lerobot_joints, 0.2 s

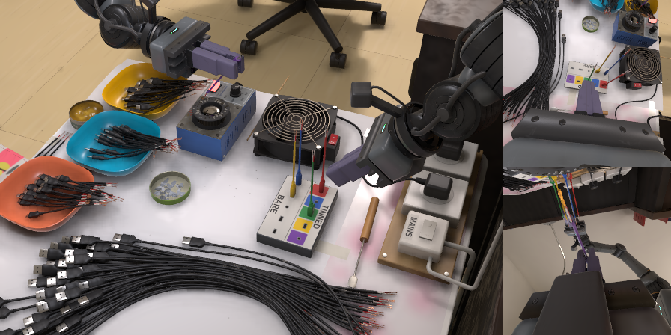R joints 11 55 -80 102 18 35 -149, 302 -78 183, 37 93 1, -93 37 0, 8. L joints 60 39 -94 82 -45 16 -153, 447 101 127, -13 -63 -77, -98 20 0, 0. Torso joints 339. Base. Camera 1107 116 780, -70 -15 -70, -19 98 -2
{"right_j1.pos": 11.1, "right_j2.pos": 55.1, "right_j3.pos": -79.6, "right_j4.pos": 102.4, "right_j5.pos": 18.1, "right_j6.pos": 34.7, "right_j7.pos": -149.3, "right_grip.pos": 8, "left_j1.pos": 60.1, "left_j2.pos": 39.2, "left_j3.pos": -94.4, "left_j4.pos": 82.3, "left_j5.pos": -44.6, "left_j6.pos": 16.4, "left_j7.pos": -152.7, "left_grip.pos": 0, "t1.pos": 338.7, "forward.pos": 0.0, "left.pos": 0.0, "turn_left.pos": 0.0}

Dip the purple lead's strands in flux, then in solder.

{"right_j1.pos": 11.3, "right_j2.pos": 52.1, "right_j3.pos": -80.0, "right_j4.pos": 98.9, "right_j5.pos": 17.3, "right_j6.pos": 34.9, "right_j7.pos": -150.1, "right_grip.pos": 0, "left_j1.pos": 60.1, "left_j2.pos": 39.2, "left_j3.pos": -94.4, "left_j4.pos": 82.4, "left_j5.pos": -44.6, "left_j6.pos": 16.4, "left_j7.pos": -152.6, "left_grip.pos": 0, "t1.pos": 337.8, "forward.pos": -0.1, "left.pos": 0.0, "turn_left.pos": 0.0}
